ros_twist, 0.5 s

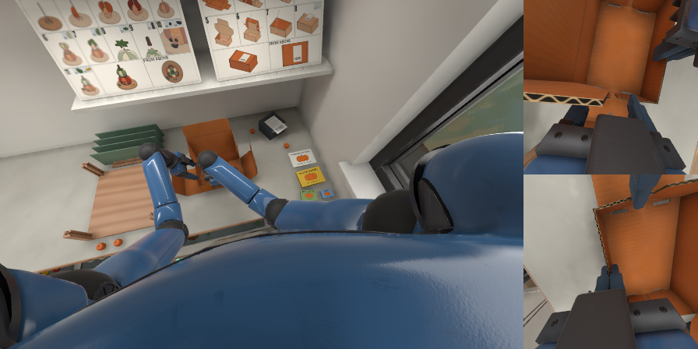R 466 102 64, 5 2 -100, 100 2 5, 6. L 548 209 87, 5 -41 -91, -100 -5 -3, 66. Base. Camera 85 -16 831, 44 -10 -89, -23 -97 0

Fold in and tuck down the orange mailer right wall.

right_twist: {linear: {x: 0.001, y: 0.001, z: 0.047}, angular: {x: -0.01, y: 0.00, z: 0.00}}
right_gripper: {position: 0.018}
left_twist: {linear: {x: 0.000, y: 0.001, z: -0.001}, angular: {x: 0.00, y: 0.00, z: 0.00}}
left_gripper: {position: 0.069}
cmd_vel: {linear: {x: -0.001, y: 0.000}, angular: {z: 0.000}}
